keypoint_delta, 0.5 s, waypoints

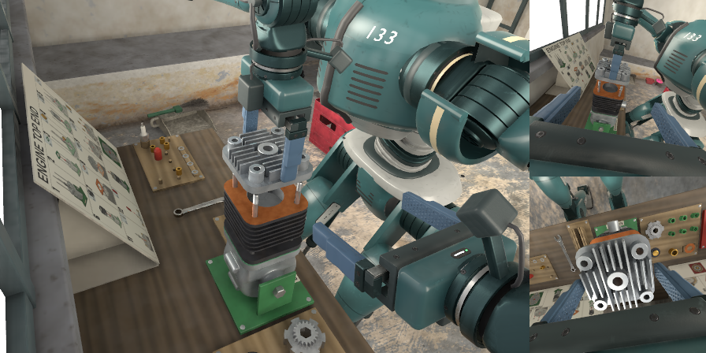R 27 332 472, -1 100 0, 46 1 -89, 107. L 131 293 298, -44 26 86, 89 0 46, 110. Base. Camera 1366, 4 63 78, 100 -6 0

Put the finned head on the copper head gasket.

R501506499506501491495499507 L500500500500500500500500500 B500500500
